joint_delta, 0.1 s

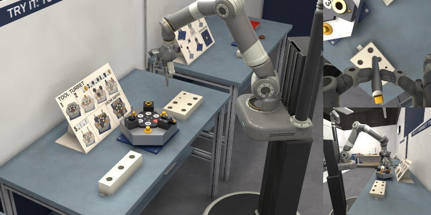R joints 16 24 -32 104 -4 61 9, 455 -365 1035, 2 -7 -100, 21 -97 8, 9, tips 0 -20 157, 30 103 174, 0 13 159, -30 95 176. Torso joints 773. Base. Camera 699 1713 2133, -9 -84 -53, -99 10 1

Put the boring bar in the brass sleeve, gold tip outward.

R493489544500485496403491t500511494i500505497m500484491r500500500 B500500500
